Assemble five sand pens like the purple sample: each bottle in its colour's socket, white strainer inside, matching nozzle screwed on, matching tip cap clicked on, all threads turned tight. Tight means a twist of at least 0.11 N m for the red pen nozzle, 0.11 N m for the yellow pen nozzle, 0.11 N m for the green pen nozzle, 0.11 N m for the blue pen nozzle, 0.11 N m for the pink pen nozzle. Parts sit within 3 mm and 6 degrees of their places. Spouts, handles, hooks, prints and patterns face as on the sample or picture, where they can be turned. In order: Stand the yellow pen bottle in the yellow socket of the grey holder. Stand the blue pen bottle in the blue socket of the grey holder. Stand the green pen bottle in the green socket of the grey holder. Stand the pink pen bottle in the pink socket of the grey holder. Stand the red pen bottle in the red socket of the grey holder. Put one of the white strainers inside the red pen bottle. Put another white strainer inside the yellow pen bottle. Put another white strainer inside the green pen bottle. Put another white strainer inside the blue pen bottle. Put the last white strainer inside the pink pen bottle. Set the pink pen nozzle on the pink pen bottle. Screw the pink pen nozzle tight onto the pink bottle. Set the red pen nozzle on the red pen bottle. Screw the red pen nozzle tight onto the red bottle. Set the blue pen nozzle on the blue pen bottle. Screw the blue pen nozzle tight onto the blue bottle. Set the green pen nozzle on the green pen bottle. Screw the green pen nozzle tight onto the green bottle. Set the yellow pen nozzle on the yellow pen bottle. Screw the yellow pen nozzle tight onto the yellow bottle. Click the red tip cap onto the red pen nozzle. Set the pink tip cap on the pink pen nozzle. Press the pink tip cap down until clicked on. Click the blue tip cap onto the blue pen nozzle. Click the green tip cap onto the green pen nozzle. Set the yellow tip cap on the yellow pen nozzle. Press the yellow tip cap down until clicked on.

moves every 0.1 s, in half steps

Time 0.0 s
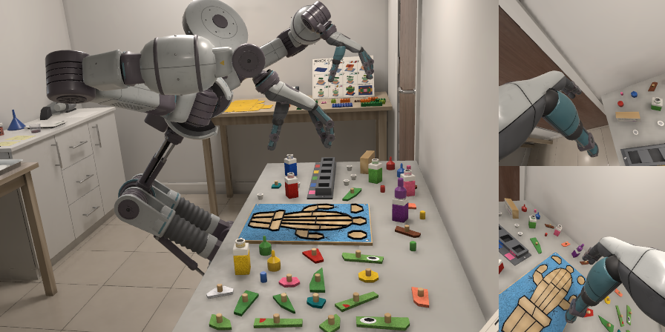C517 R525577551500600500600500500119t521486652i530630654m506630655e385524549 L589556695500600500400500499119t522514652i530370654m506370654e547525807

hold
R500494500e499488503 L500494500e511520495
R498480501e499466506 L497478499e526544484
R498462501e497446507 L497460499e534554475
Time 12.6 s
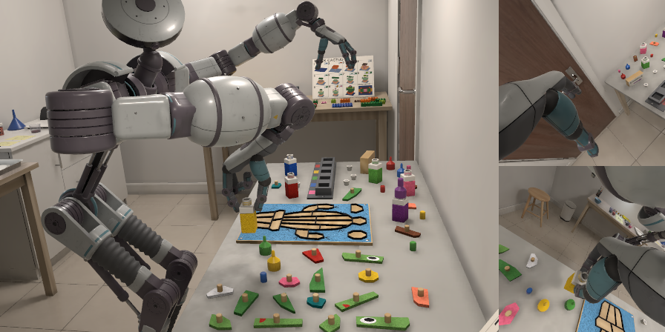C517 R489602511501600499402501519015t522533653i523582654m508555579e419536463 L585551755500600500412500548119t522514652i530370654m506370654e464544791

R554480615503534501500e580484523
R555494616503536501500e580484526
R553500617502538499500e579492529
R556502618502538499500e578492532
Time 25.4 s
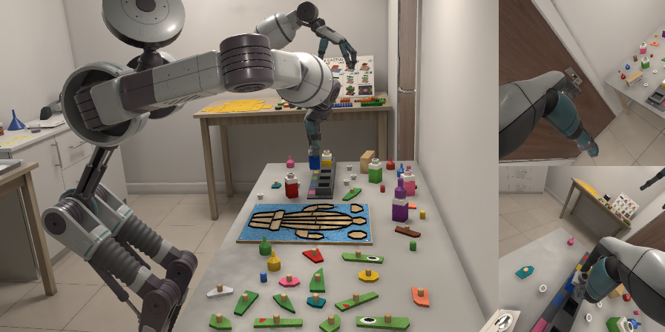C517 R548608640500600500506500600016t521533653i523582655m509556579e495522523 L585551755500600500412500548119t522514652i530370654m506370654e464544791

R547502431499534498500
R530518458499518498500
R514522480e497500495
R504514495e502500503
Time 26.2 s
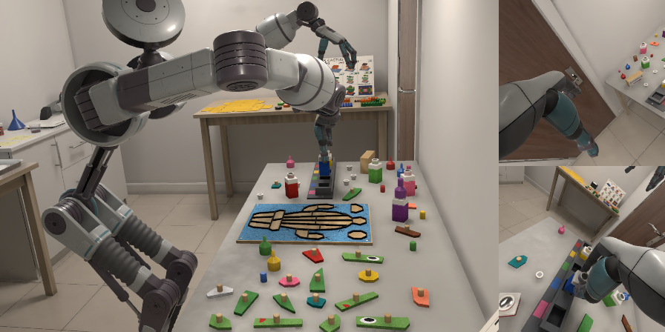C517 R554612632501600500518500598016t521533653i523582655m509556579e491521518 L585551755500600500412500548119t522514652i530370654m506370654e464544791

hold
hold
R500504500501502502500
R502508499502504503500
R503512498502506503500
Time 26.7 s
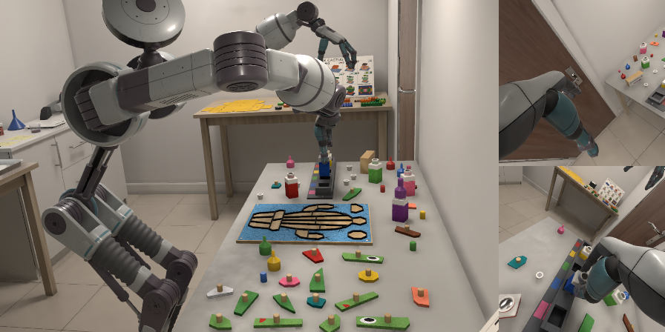C517 R554613632499600500520500598016t521533653i523582655m509556579e492521517 L585551755500600500412500548119t522514652i530370654m506370654e464544791

R502512499
R500512500
R499512503
R501512502
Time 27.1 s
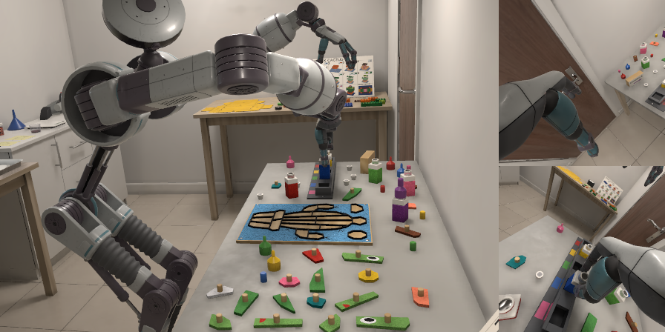C517 R554615632499600501521500598016t521533653i523582655m509556579e492523517 L585551755500600500412500548119t522514652i530370654m506370654e464544791

R500512500
R499512498
R500512500
R500512500
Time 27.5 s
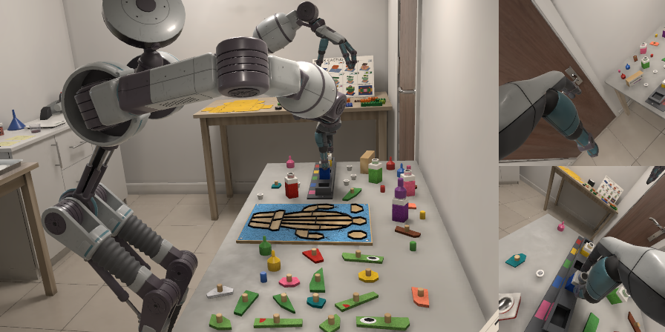C517 R554618632499600501521500598016t521533653i523582655m509556579e492524518 L585551755500600500412500548119t522514652i530370654m506370654e464544791

R500510500e502502503
R500510500e501502502 Le500496500
R500512500e502502503
R502510499 Le497494499
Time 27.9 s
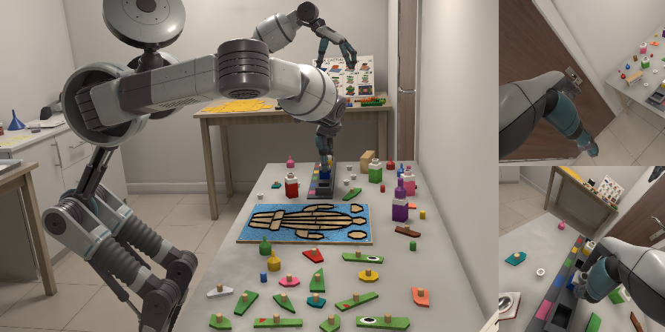C517 R554620632499600501521499598016t521533653i523582655m509556579e493525518 L585551755500600500412500548119t522514652i530370654m506370654e464544791

R499516498
R503504501
hold
R500500500
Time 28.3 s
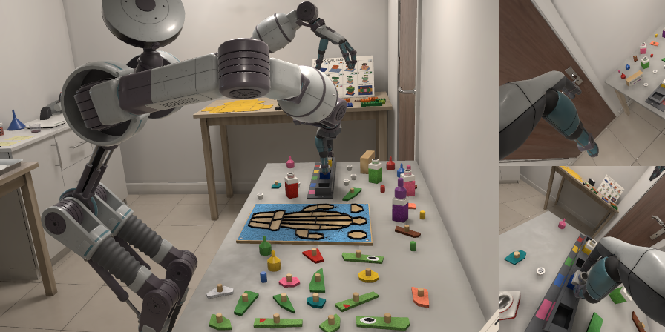C517 R554621632499600501521500598016t521533653i523582655m509556579e493525519 L585551755500600500412500548119t522514652i530370654m506370654e464544791

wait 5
R500500500500502500500t500508498i501491497
R500502500500504500500t500503499i500496499
Rt500499500i500501500
hold
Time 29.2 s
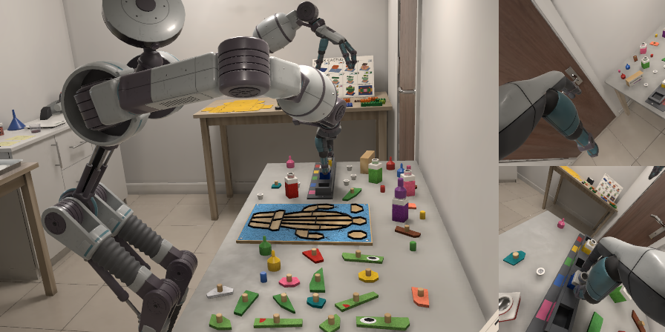C517 R554621632499600501523500597017t521532653i523582655m509556579e493524519 L585551755500600500412500548119t522514652i530370654m506370654e464544791

Ri500501500
R502498499t501499500i500501500
R502480499500498500500t501498500i500502500
R504458500500496500500t500494500i499507500m500499503
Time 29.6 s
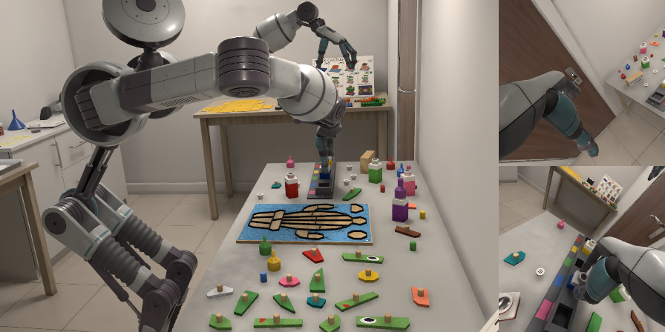C517 R554619632499600501522500598020t522530653i523585655m509556579e493524518 L585551755500600500412500548119t522514652i530370654m506370654e464544791

R523448500500500500500t500492500i499509500m500498508 L500498500
R548454501500508500500t500494500i499507500m500498509e504482514
R581468502500526500500m500499509e512468535
R606478505500544500500m500501506e521456557
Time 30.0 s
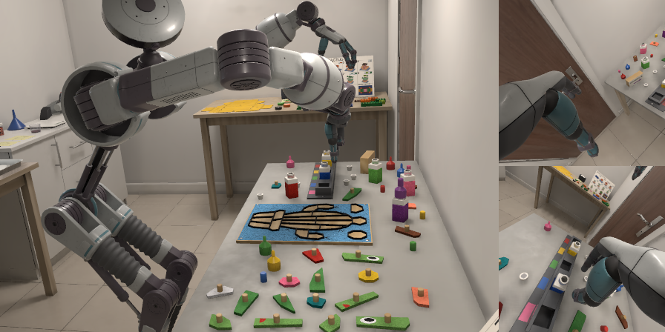C517 R565611632499600501533499595030t522523653i522593655m509553589e493520521 L585551755500600500412500548119t522514652i530370654m506370654e464545791

R623486505500554500500m500501504e522448571
R624490503499556498500m500501503
R614498503498552497500e527472578
R598502503498542497500e526504557
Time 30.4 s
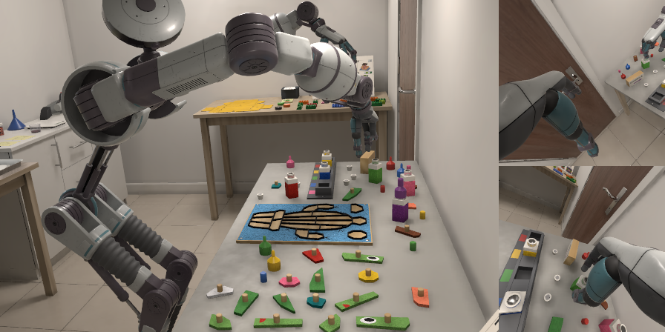C517 R589609633498600501564500577031t522523653i522593655m509555593e498513536 L585551755500600500412500548119t522514652i530370654m506370654e464544791

R569514502498526497500i500499500e521530530
R542520500499512498500e513538510
R516518499499504498500e508528502
hold
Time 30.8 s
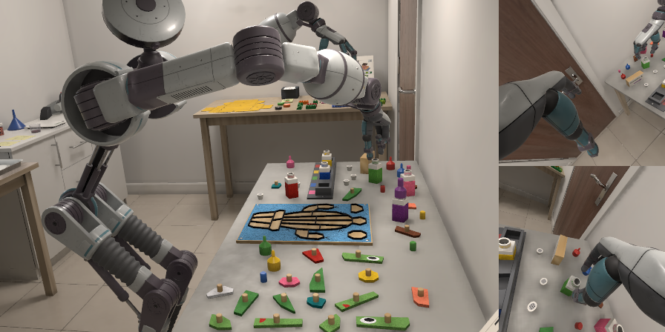C517 R596612633498600500570501571031t522523653i522593655m509555593e502520539 L585551755500600500412500548119t522514652i530370654m506370654e464544791

hold
hold
hold
R502514499
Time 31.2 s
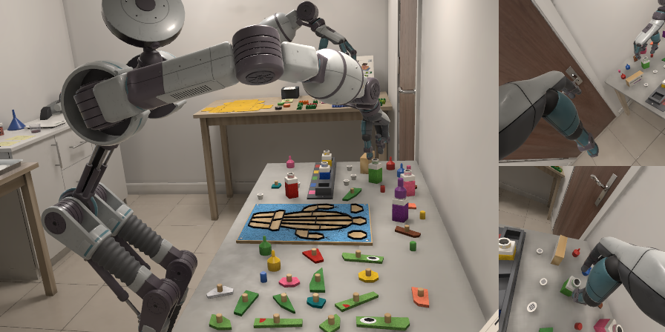C517 R596612633499600500570500571031t522523653i522593655m509555593e502520539 L585551755500600500412500548119t522514652i530370654m506370654e464544791

R500528500e505526497
R500540500e506540491 Le503502501
R500540500e506538494
R500534500e503524498
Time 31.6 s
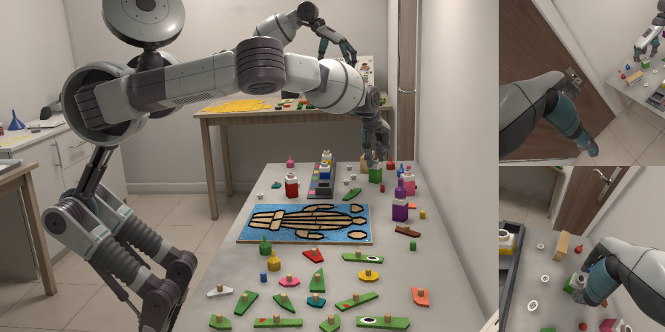C517 R596619633499600500570501571031t522523653i522593655m509555593e503526538 L585551755500600500412500548119t522514652i530370654m506370654e464544791

R498528501e503516501
R500518500
hold
hold
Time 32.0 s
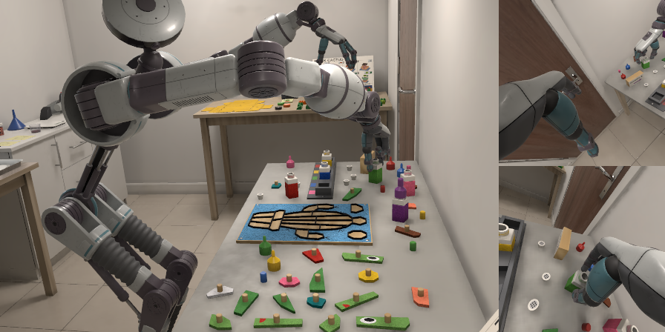C517 R596622633499600500570500571031t522523653i522593655m509555593e503528539 L585551755500600500412500548119t522514652i530370654m506370654e464545791

hold
Rt500501500i500498500
R500502500t500505500i501494500
Rt500508500i501491500
Rt500510500i501489500
Rt500510500i501495500
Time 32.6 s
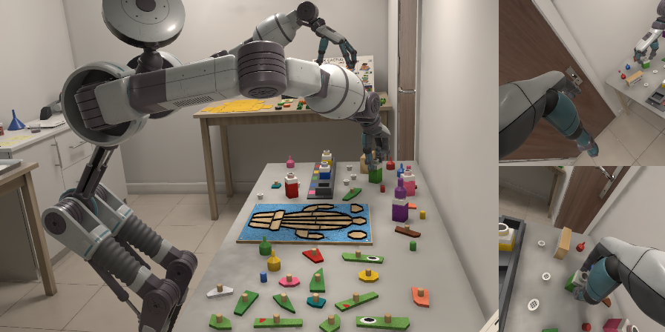C517 R596623633499600500570500571019t522530653i523584655m509555593e503528539 L585551755500600500412500548119t522514652i530370654m506370654e464544791

Rt500504500i501495500
Rt500500499i500496499m500500499
Rt501504498i501490497m500499496
Rt501509498i501488497
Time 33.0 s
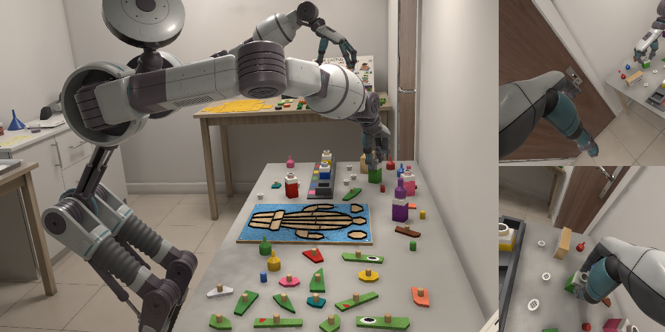C517 R596623633499600500570500571017t521531653i523581655m509555592e503528539 L585551755500600500412500548119t522514652i530370654m506370654e464544791

Ri501490497m500500496
Rt501512498i501490498m500500496
R498496501m500500496
R497476502500502500500m500500496
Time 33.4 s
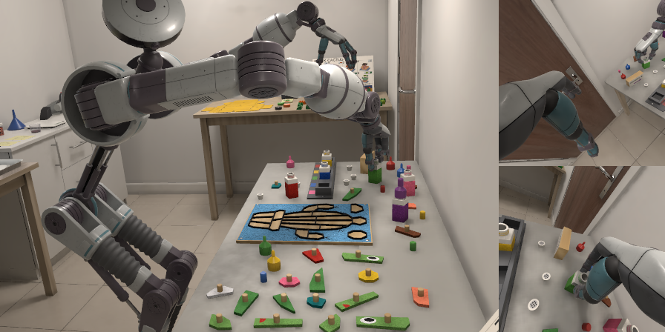C517 R596623633499600500570500571016t522532653i523581655m509554586e503528539 L585551755500600500412500548119t522514652i530370654m506370654e464544791

R493452504500506500500m500500496
R477440512499520498500
R456446520500534500500m500500496e478370537
R445460525500540500500e478370551
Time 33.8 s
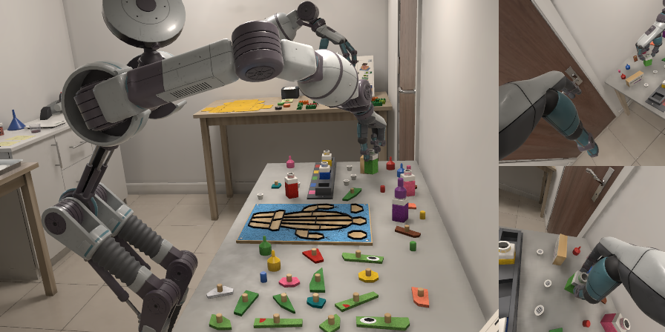C517 R592613635500600500579500562015t522532653i523581655m509554582e501513541 L585551755500600500412500548119t522514652i530370654m506370654e464544791

R444478523498542501500e480408540
R444494520498542501500m500501498e488452522
R445494522500544500500e494478509
R432496527501554502500e503506501
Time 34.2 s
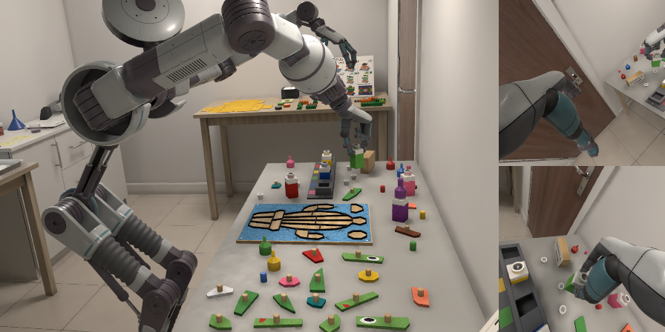C517 R581610639500600500593500537016t522532653i523581655m509555579e498500546 L585551755500600500412500548119t522514652i530370654m506370654e464544791

R417496537501564502500e513532499
R407496540498570501500e523550511
R407498540498566501500e524536535
R424508533498546501500
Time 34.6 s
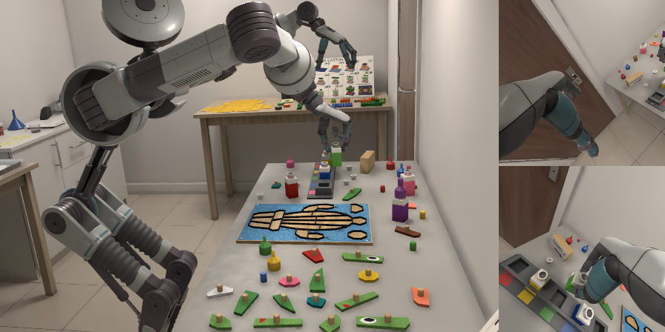C517 R564609646500600501600500493016t522532653i523581655m509555579e501507548 L585551755500600500412500548119t522514652i530370654m506370654e464544791

R448514523498524501500
R474514511
R490508504
hold
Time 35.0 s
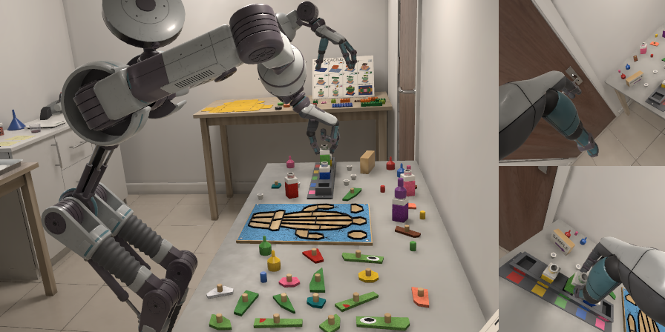C517 R557611649500600501598500482016t522532653i523581655m509555579e502508552 L585551755500600500412500548119t522514652i530370654m506370654e464544791

hold
hold
R500500500498502501500
R502504499501506502500
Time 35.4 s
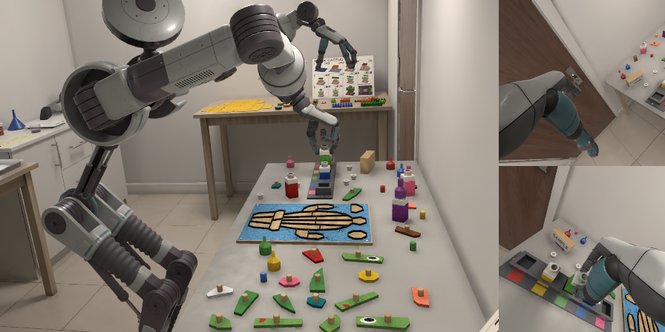C517 R557611649499600500598501481016t522532653i523581655m509555579e502508553 L585551755500600500412500548119t522514652i530370654m506370654e464544791

R503510498501508502500
R502512496
R502512499500502500500
R500512500
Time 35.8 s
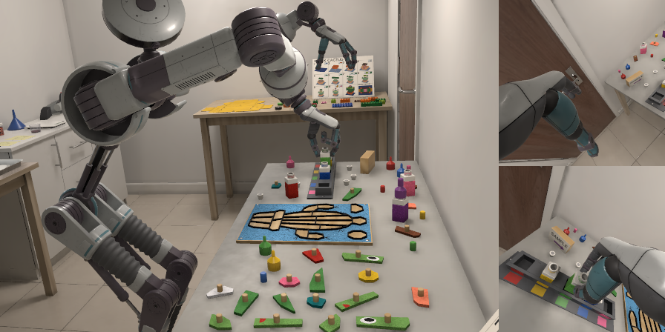C517 R557614649499600501598501478016t522532653i523581655m509555579e503509553 L585551755500600500412500548119t522514652i530370654m506370654e464544791

R500512500
R500512500
R500512500
R500512500e501500506
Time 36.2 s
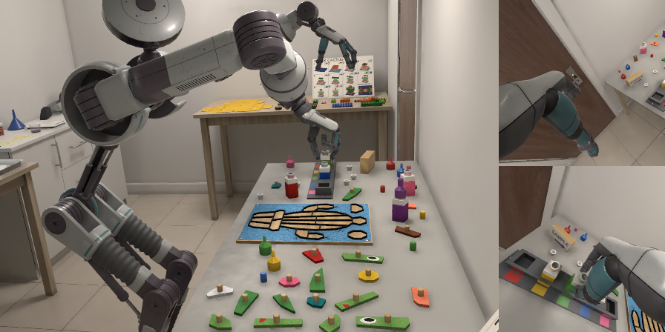C517 R557616649499600501598501478016t522532653i523581655m509555579e504511553 L585551755500600500412500548119t522514652i530370654m506370654e464544791

R500512500
R500510500
R500512500
R500512500
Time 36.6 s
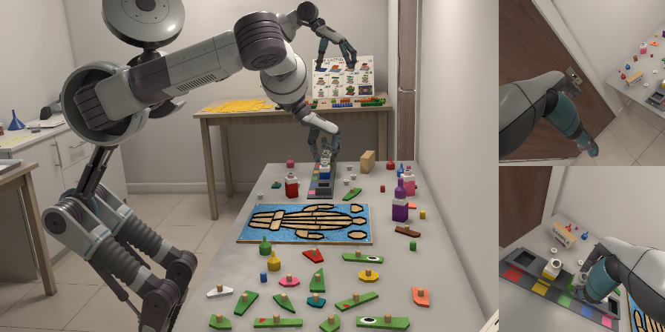C517 R557619649499600501598501478016t522532653i523581655m509555579e504512554 L585551755500600500412500548119t522514652i530370654m506370654e464544791

R500512500
R500510500
R500510500e505522492
R498510501e505524492
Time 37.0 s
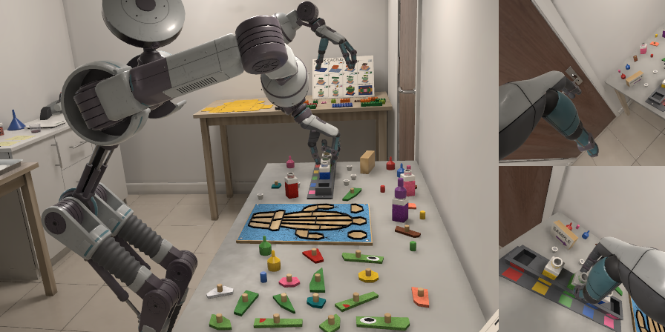C517 R557621649499600501598501478016t522532653i523581655m509555579e505514554 L585551755500600500412500548119t522514652i530370654m506370654e464544791

R499506498e502514492
R500500500e500500500
hold
hold
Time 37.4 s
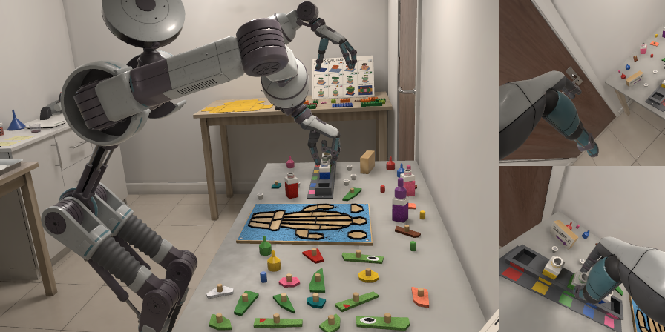C517 R557621649499600501598501478016t521532653i523581655m509555579e505516553 L585551755500600500412500548119t522514652i530370654m506370654e464544791

hold
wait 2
R500500500500502500500t502508498i501492498
R500500500500504500500t501503499i501497499
R500500500500504500500t500499500i500501500
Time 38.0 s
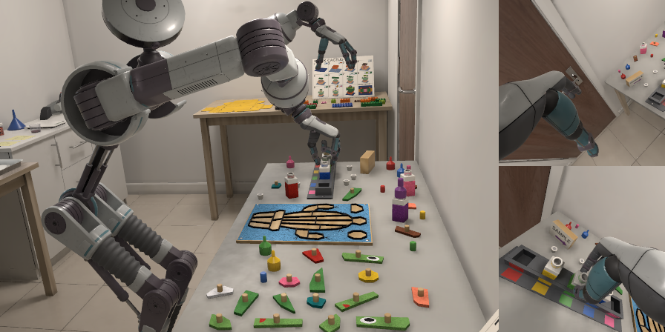C517 R557621649499600501597501476017t522531653i523581655m509555579e505516554 L585551755500600500412500548119t522514652i530370654m506370654e464544791

hold
Rt500499500i500501500
R500498500
R500480500500498500500t500497500i500502500
R501460497500496500500t500494500i499508500m500499504
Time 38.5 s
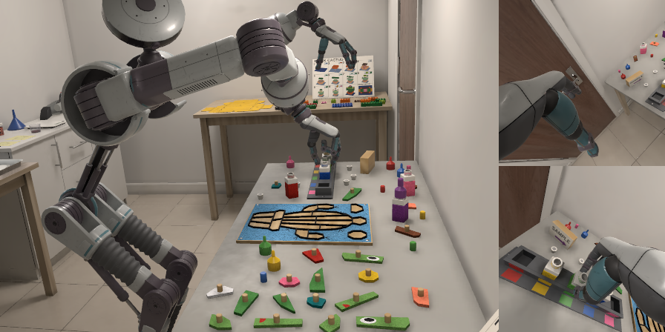C517 R557620649499600501597501476020t522529653i523584655m509555579e505516554 L585551755500600500412500548119t522514652i530370654m506370654e464544791

R512448488t500492500i498510499m500500507e486466481
R525450475500498500500t500495500m500500507
R547458457500494500500t500498500i499503500m500500508
R564470440500490500500m500500507e481492446
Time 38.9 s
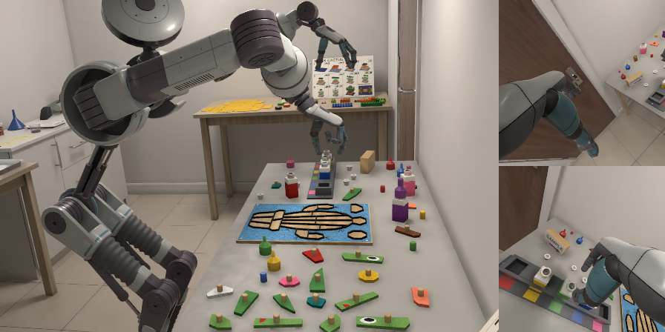C517 R562610645499600501598501479031t521523653i522593654m509555587e502510548 L585551755500600500412500548119t522514652i530370654m506370654e464544791

R579482423500486500500m500500506e479498440
R587488416500482500500e480508437
R589494415502480499500e483520438
R589500415501480497500e485524446
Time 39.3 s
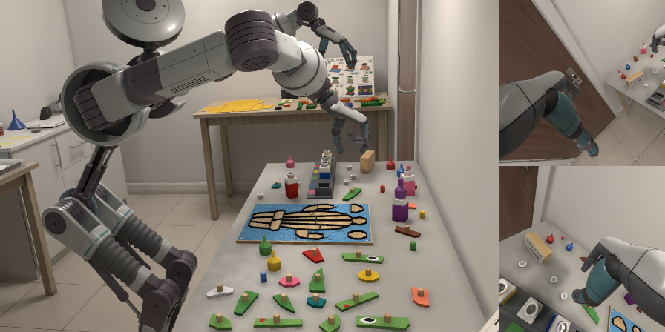C517 R578607629499600500600501491031t521523653i522593655m509555593e498512536 L585551755500600500412500548119t522514652i530370654m506370654e464544791

R589502415501482497500e488526453
R589502415501482497500e488526458
R589504415502482499500e492532465
R587506416501482497500e499536475
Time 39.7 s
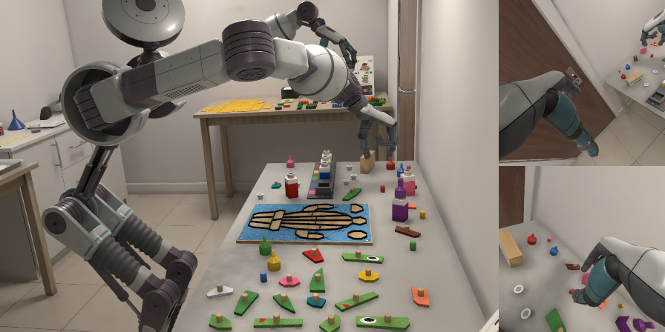C517 R594608614499600500600501502031t521523653i522593655m509555593e496517528 L585551755500600500412500548119t522514652i530370654m506370654e464544791

R582508424501484497500e500536481
R571510435501488497500e503534489
R548516456
R526520474
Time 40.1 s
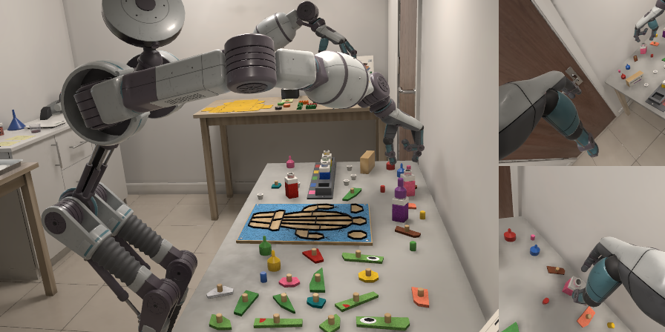C517 R610610599500600500599500512031t521523653i522593655m509555593e497524526 L585551755500600500412500548119t522514652i530370654m506370654e464544791

R511514491
hold
R500502500
hold
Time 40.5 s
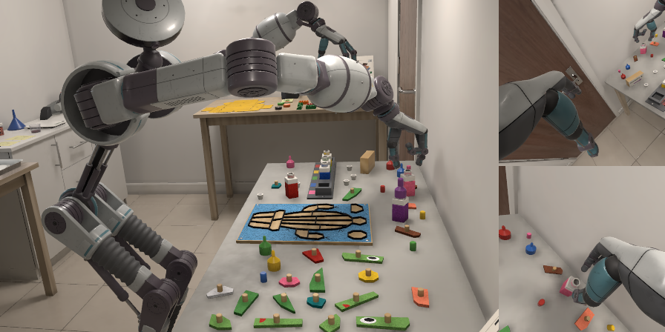C517 R612612597500600500599500512031t521523653i522593655m509555593e497525526 L585551755500600500412500548119t522514652i530370654m506370654e464544791

hold
R500514500
R501528502498498501500
R499540503
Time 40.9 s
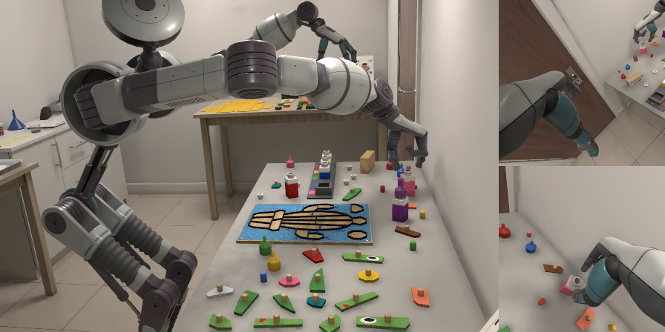C517 R612615597500600500599500512031t521523653i522593655m509555593e498527526 L585551755500600500412500548119t522514652i530370654m506370654e464544791

R501538502500500500500
R498536501e504516502
R499530498e505512504
R500516500e502504503
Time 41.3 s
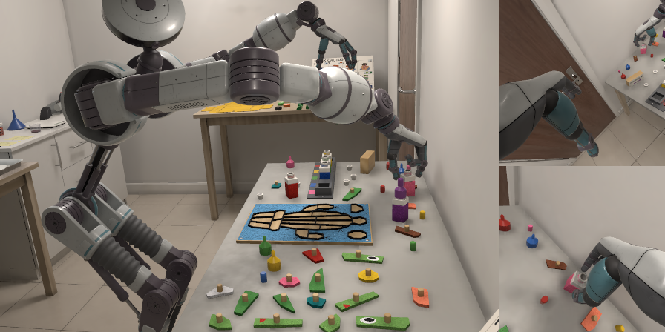C517 R612622597500600500599500512031t521523653i522593655m509555593e499531527 L585551755500600500412500548119t522514652i530370654m506370654e464544791

hold
hold
hold
hold
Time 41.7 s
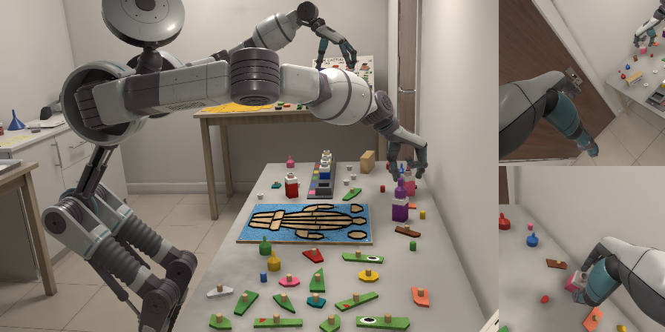C517 R612622597500600500599500512031t521523653i522593655m509555593e499531527 L585551755500600500412500548119t522514652i530370654m506370654e464544791

R500502500t500503500i500496500
Rt500506500i501493500
Rt500509500i501490500
R500500500t500511500i501489500
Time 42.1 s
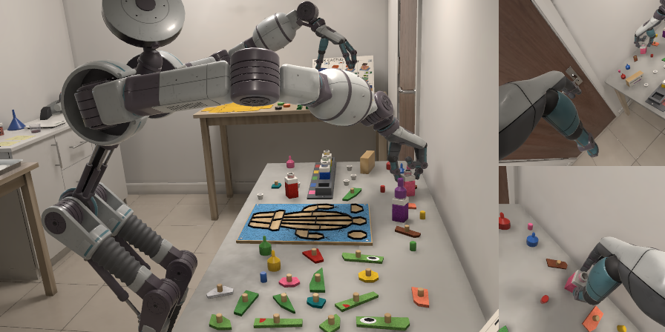C517 R612623597500600500599500512020t521530653i523585655m509555593e499531527 L585551755500600500412500548119t522514652i530370654m506370654e464544791

Rt500509500i501495500
Rt500498500i500499500
Rt501501499i501495498m500500499
Rt501505498i502490497m500499496
Rt501511498i502488497
